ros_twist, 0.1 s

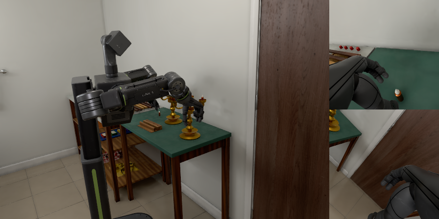R 304 -453 333, 0 0 -100, 94 34 0, 55, tips 13 5 105, 20 73 106, 5 73 105, -8 34 55, -17 33 50. L 455 654 65, 31 -14 -94, -42 -91 0, 43, tips 12 -11 104, 20 -67 106, 5 -66 105, -8 -34 55, -18 -33 50. Base. Camera -82 -1378 695, 27 92 -29, 95 -30 -6

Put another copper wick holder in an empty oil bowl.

right_twist: {linear: {x: 0.000, y: 0.000, z: 0.000}, angular: {x: 0.00, y: 0.00, z: 0.00}}
right_gripper: {position: 0.055}
right_thumb: {thumb_x: 0.000, thumb_y: 0.000, thumb_z: 0.000}
right_index: {index_x: 0.000, index_y: 0.000, index_z: 0.000}
right_middle: {middle_x: 0.000, middle_y: 0.000, middle_z: 0.000}
right_ring: {ring_x: 0.000, ring_y: 0.000, ring_z: 0.000}
right_little: {little_x: 0.000, little_y: 0.000, little_z: 0.000}
left_twist: {linear: {x: 0.012, y: -0.010, z: -0.039}, angular: {x: 0.00, y: 0.00, z: 0.00}}
left_gripper: {position: 0.035}
left_thumb: {thumb_x: -0.001, thumb_y: -0.020, thumb_z: 0.000}
left_index: {index_x: 0.000, index_y: 0.016, index_z: 0.000}
left_middle: {middle_x: 0.000, middle_y: 0.016, middle_z: 0.000}
left_ring: {ring_x: 0.000, ring_y: 0.000, ring_z: 0.000}
left_little: {little_x: 0.000, little_y: 0.000, little_z: 0.000}
cmd_vel: {linear: {x: 0.000, y: 0.000}, angular: {z: 0.00}}
